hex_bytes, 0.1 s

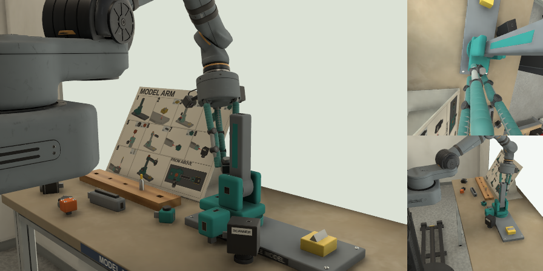R 48 243 966, 8 94 -34, 13 -35 -93, 29. Base. Camera 373, 0 19 98, 100 1 0

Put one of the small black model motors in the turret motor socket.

7D080B80F7C7861737CCB800800800
